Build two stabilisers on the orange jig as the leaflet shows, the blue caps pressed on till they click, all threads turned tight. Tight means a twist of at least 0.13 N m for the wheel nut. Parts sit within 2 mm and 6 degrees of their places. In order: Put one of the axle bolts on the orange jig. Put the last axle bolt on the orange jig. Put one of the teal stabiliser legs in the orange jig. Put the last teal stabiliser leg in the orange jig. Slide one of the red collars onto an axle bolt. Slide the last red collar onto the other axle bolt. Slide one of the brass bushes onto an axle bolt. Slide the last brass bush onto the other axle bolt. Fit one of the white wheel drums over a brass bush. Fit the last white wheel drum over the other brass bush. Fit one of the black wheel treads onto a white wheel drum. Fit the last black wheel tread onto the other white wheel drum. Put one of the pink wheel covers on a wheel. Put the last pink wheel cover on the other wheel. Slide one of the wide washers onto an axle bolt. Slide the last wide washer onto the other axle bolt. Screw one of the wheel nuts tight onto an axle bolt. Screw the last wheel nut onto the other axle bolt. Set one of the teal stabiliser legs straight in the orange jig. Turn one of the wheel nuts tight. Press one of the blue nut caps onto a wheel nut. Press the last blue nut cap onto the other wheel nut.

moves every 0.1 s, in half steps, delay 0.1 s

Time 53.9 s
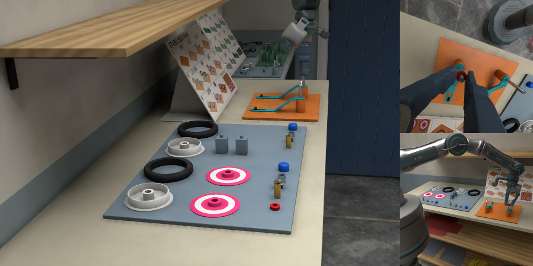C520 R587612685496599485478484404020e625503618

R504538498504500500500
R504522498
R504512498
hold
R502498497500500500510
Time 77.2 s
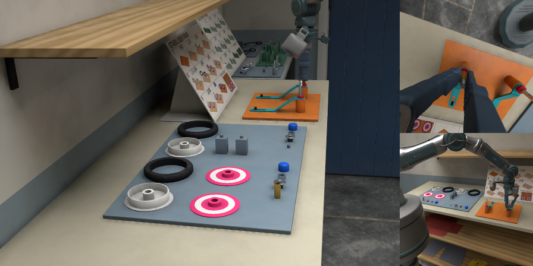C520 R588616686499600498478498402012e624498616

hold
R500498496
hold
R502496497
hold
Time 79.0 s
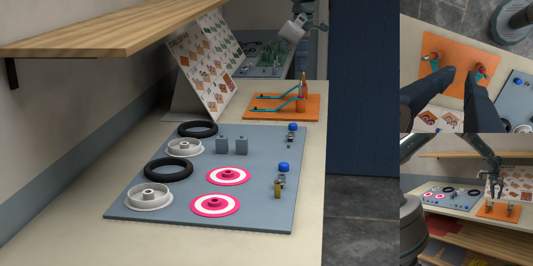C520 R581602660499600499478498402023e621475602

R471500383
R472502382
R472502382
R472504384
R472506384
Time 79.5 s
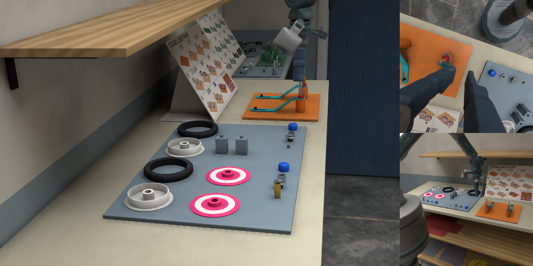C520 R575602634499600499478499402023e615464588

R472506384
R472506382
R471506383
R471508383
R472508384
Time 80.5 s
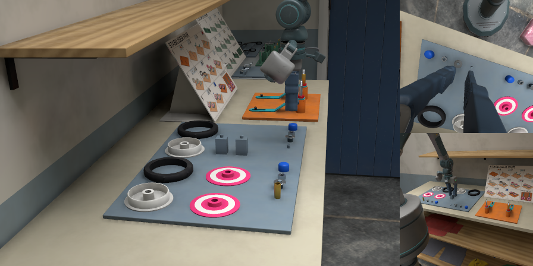C520 R559608574500600499478499402023e599458559

R472512384
R471512383
R471512383499500502500
R471514383
R471514383
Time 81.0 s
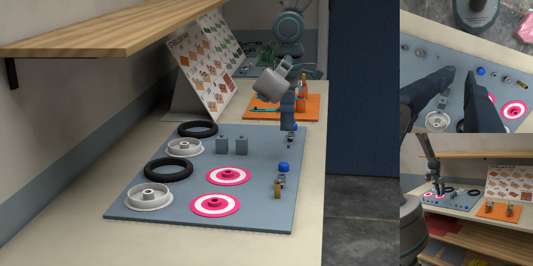C520 R552612545500600499478499402023e592459541

R471516383
R471516383
R471516386
R471518386500500500500
R471518393
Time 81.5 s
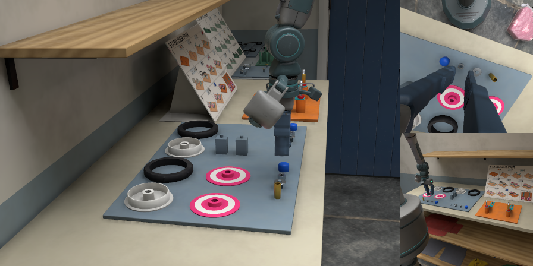C520 R545616516500600500478500402023e586464522

R473520402
R481520426
R488518449
R495510475
hold
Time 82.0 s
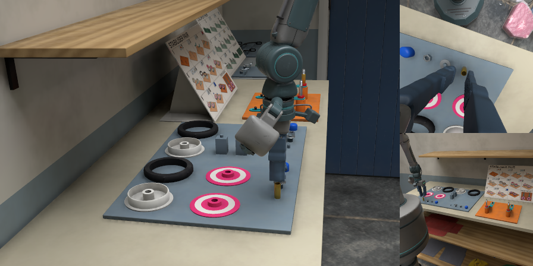C520 R540621498500600501478501402023e583472508

hold
hold
hold
hold
R502498504
R501498506
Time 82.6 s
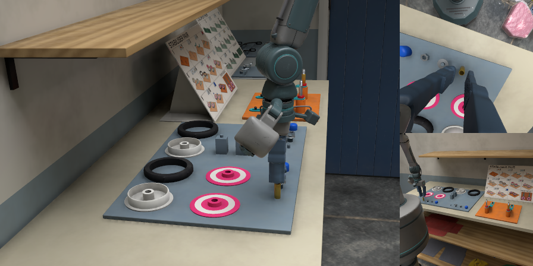C520 R540622496500600500478500402023e583472507

hold
hold
hold
R503514499
R503530499
R503538499
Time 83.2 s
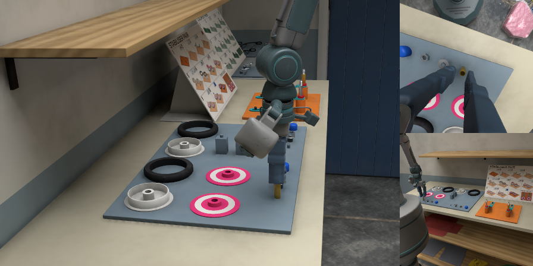C520 R540622497500600500478500402023e582473508

R502530501
R504522505
R503512507
hold
R503500502
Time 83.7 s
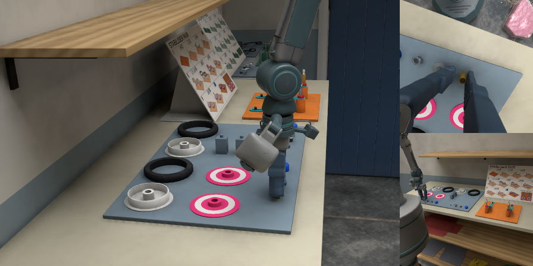C520 R540630498500600500478500402023e579479507

hold
R502498501500498500476
hold
hold
hold
hold
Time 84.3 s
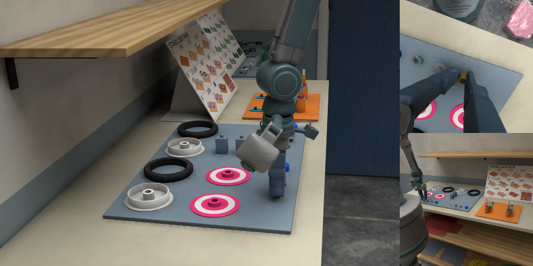C520 R540630498500600500479500402013e579479507

hold
hold
hold
R502474501
R504452505
R510448525
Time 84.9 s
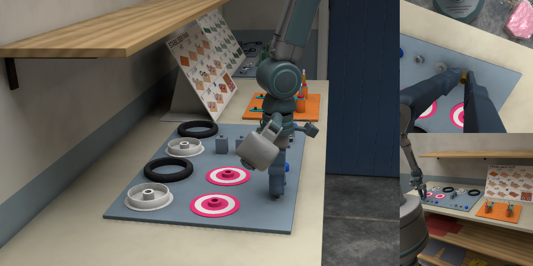C520 R540629498500600500479500402012e579478507

R516460553
R524468585
R529470607
R534472617
R533472619
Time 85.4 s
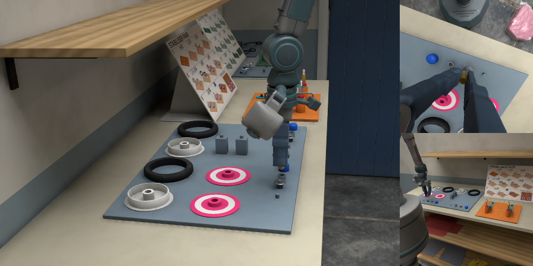C520 R544619515499600499479499402012e584468518

R534474617
R534476617
R534478617
R533478619
R534478617
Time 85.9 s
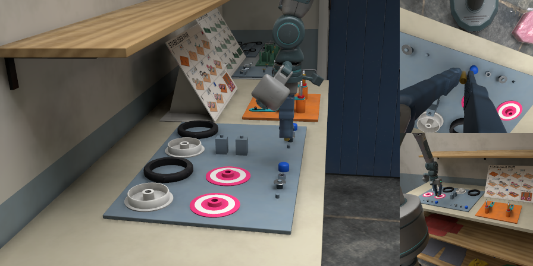C520 R552613545500600499479499402012e590461538

R533478619
R534480617
R533480619
R534480617502500501500
R533482619
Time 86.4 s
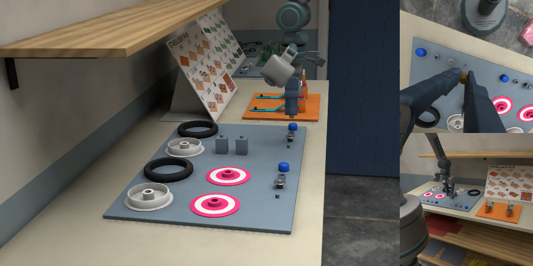C520 R560608574499600498479498402012e598458556

R534482617
R534482617501502498500
R534482617
R533484619
R533484619
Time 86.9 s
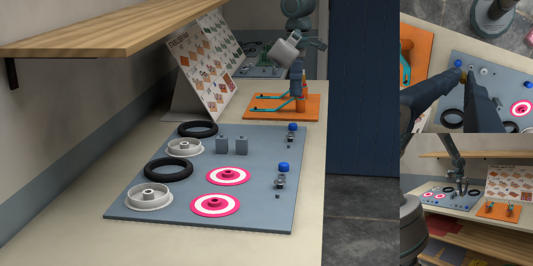C520 R568604604499600498478497402012e607458573

R532484616
R534484617
R535488615
R533490612
R529494602
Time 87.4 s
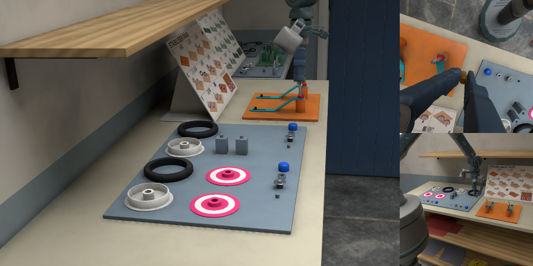C520 R575602633499600497478497402012e615463587

R523498579
R517504554
R510502525
R505500508
hold
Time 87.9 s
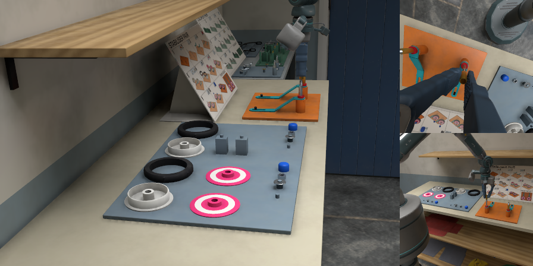C520 R579602649499600498478498402012e618469595

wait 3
R502496497
hold
hold
R502498497
hold
hold
R502500497
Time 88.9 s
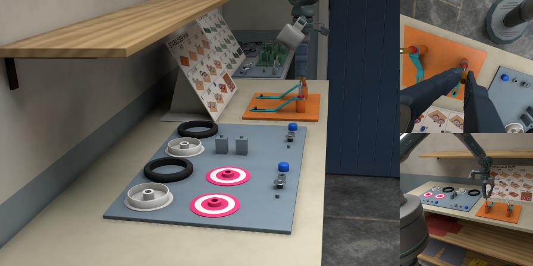C520 R579602648499600498478498402012e618469595

R502504497
R501506498
R503506499
hold
R504500498499500502500
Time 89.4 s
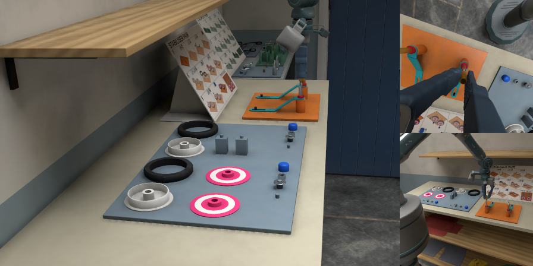C520 R579604648499600498478498402012e618470596

hold
hold
hold
R501520498
R501544498
R501556498
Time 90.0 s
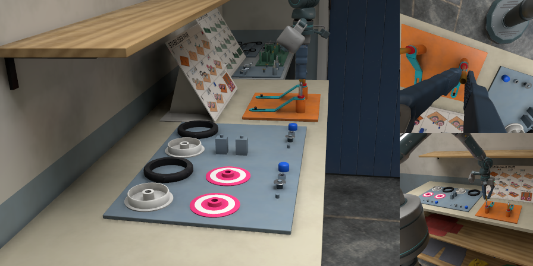C520 R579605648498600498478497402012e618470597

R503548499
R504530498
R504514498
hold
R501498498500500500511
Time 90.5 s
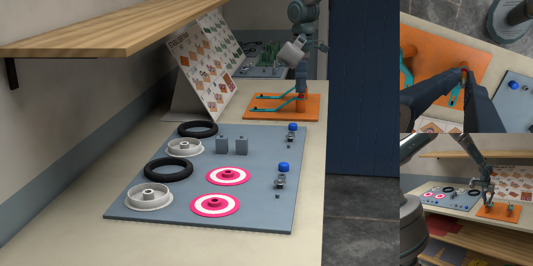C520 R579616648498600498478497402012e615477600

R502498497
hold
R502496497
hold
hold
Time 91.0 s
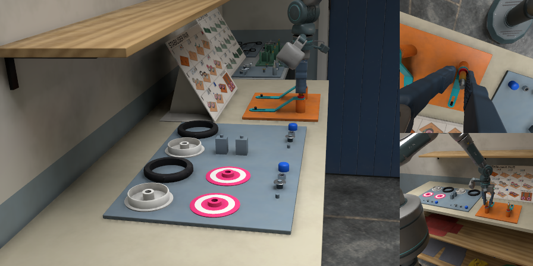C520 R579616648498600498478497402024e615477600

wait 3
R502484497
R500468493
R491444487
R481432478502500501509
R454444456502500504500
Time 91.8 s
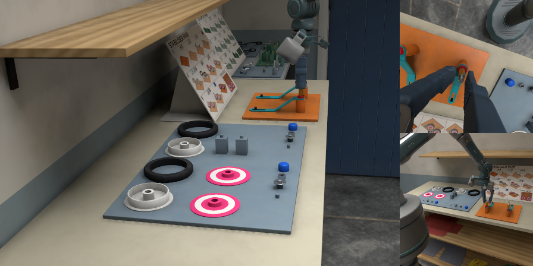C520 R578611647498600498478497402024e616473598

R430474431501500506500
R415496419500500507500
R412504419502500508500
R415508419502500508500
R415510419502500508500
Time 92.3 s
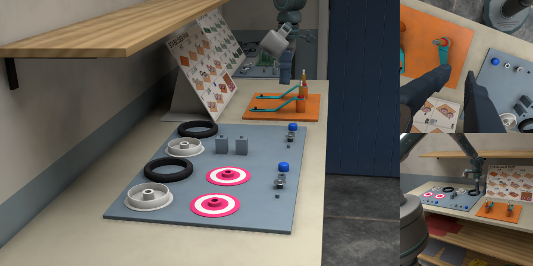C520 R561604632494600499478498402033e609468587

R415512419502500508500
R413512420501500510500
R412514422501500510500
R412514422502500508500
R412516422502500508500
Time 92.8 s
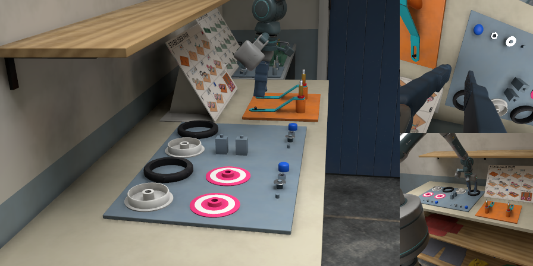C520 R540608612488599501478498402033e597470576

R412516422502498508500
R411516424502498508500
R410518425502500508500
R409518427502500508500
R411520428502500508500
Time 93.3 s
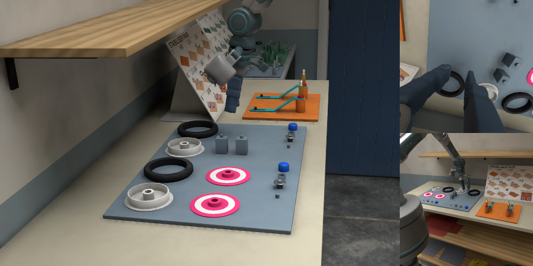C520 R517613593483598503478499402033e586477565

R410522430501500510500
R409522431502500508500
R410524440502500508500
R417522448502500508500
R434520467
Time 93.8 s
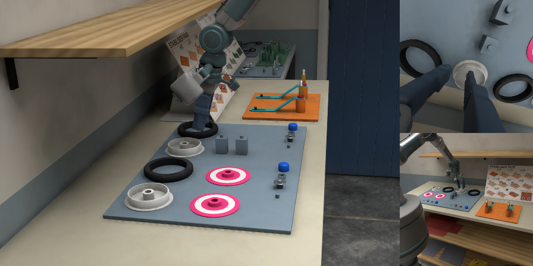C520 R496619577478597505478500402033e575490554

R451514483
R477508495
R494500498
hold
R503496499
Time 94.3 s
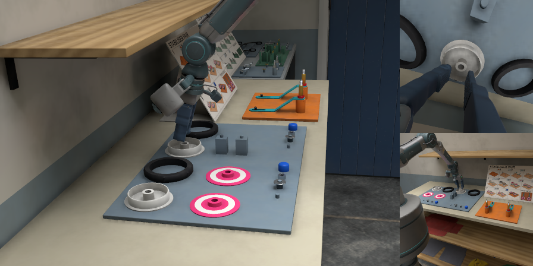C520 R483624571475597505478499402033e571499551

hold
hold
R503510499
R503524499
R503532499
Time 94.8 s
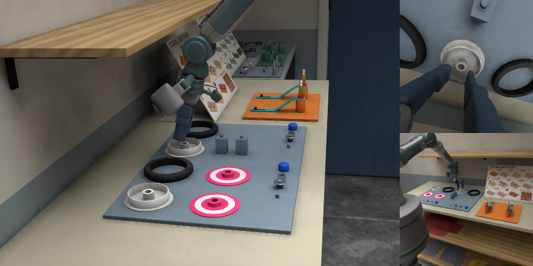C520 R483624571475597505478499402033e571499551

R502524501
R503516502
R503508502
R504502500
R503500499502498501500
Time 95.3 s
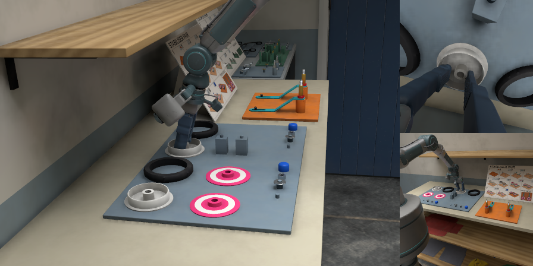C520 R483631572475597505478499402033e569504552

hold
R502496497500500500467
R504496498
hold
hold
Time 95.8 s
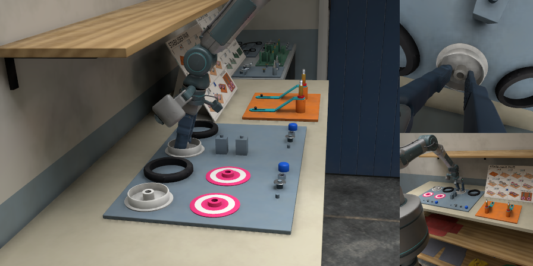C520 R483631572474597505479500402031e569504552

hold
hold
R514478511
R528460527
R549446553
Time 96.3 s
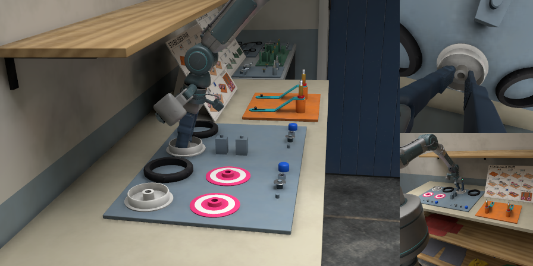C520 R485629574474597505479500402024e570503552

R570452572
R582458584
R582462586
R582466586
R582468586
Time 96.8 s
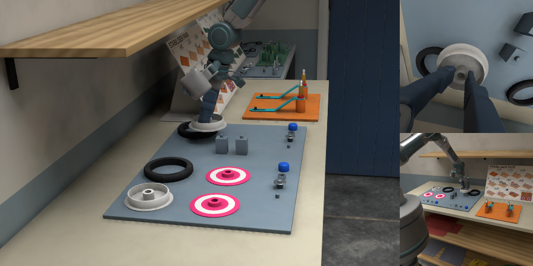C520 R502619592474596505479499402024e579488563

R584470588
R584470588
R584472588500500500500
R584474588
R586474589
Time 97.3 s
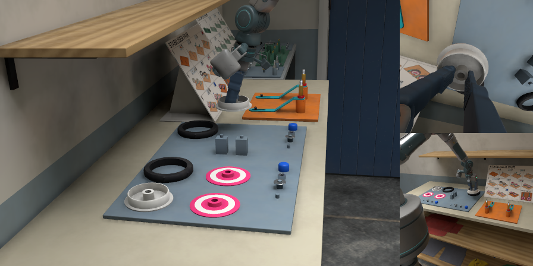C520 R520612613474596505479499402024e591478576

R586474589
R586476589
R585478586
R584478588
R584476588
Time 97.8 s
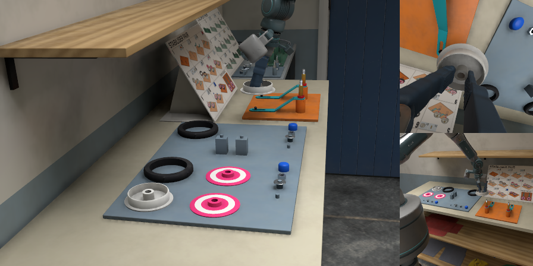C520 R542607637473596504479498402024e604474588

R586478589
R586480589
R586482589
R586484589
R587486587
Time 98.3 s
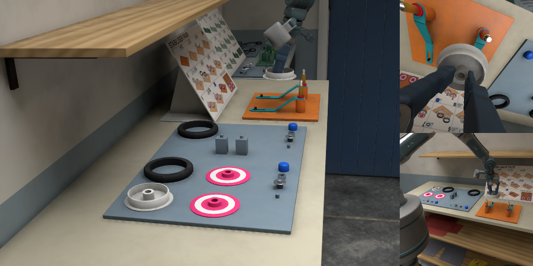C520 R563602660473596504479498402024e617474599

R585486586
R582490584
R576496578
R559506560
R539512539
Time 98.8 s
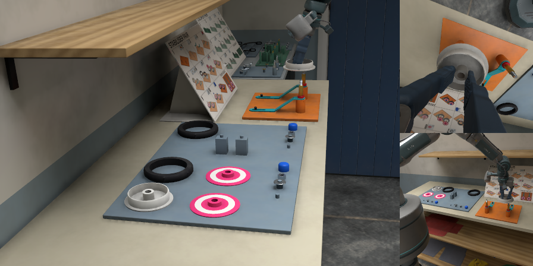C520 R581601680473596504479498402024e629479609

R520508517
hold
R501496498500500500500
hold
hold
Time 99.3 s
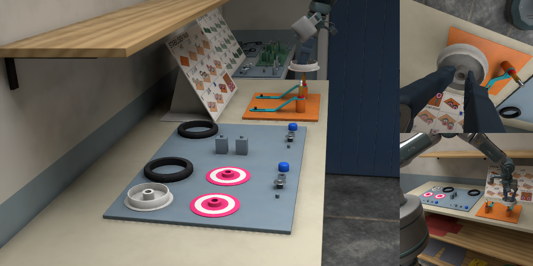C520 R586603685473596504479498402024e632482612

hold
R504496498
R504498498
R503504499
R501510498
R501516498
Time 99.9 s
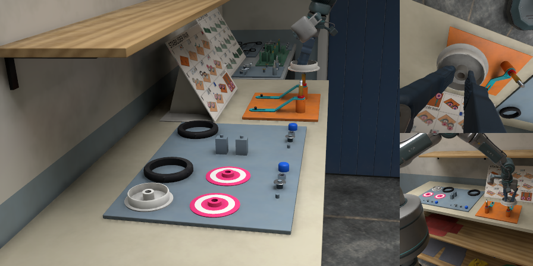C520 R586603685473596504479498402024e632483612

R502518497
R502516497
R502510497
R502504497
R503500495
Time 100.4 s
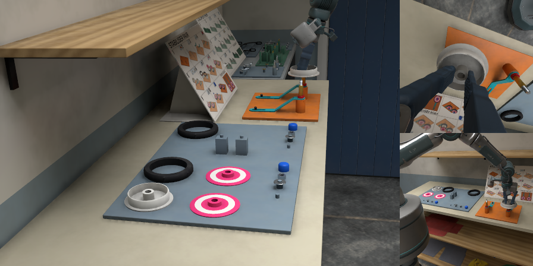C520 R586608685473596504479498402024e631486613

R507498497
R506496502
R502496504
R496496502
R495498497
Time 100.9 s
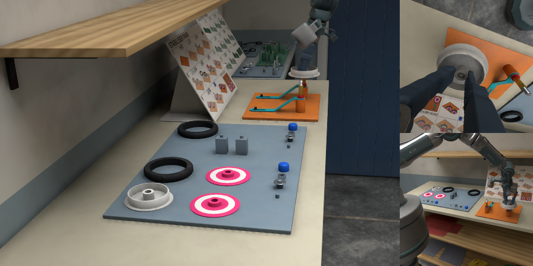C520 R586608686473596504479498402024e631486614

R498498492501500498500
R504500493
R506500499
R506500502
hold
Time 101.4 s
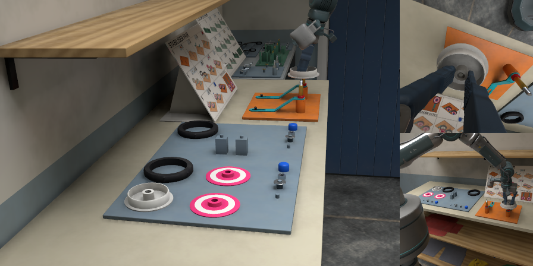C520 R585609685474596504479499402024e631486614

hold
hold
R502512497
R501526498
R501534498
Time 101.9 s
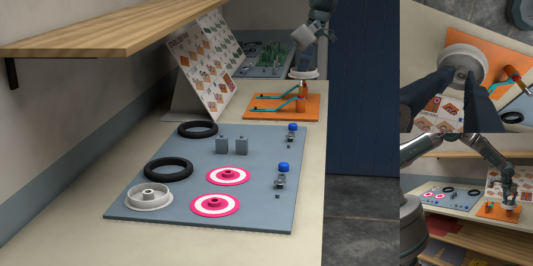C520 R586610685474596504479499402024e631487614

R503526499
R504516498
R502508497
hold
R501498498500500500510
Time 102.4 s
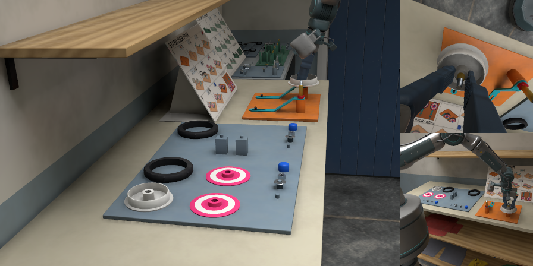C520 R586616685474596504479498402024e630491616

R502496497500500500508
hold
hold
hold
hold
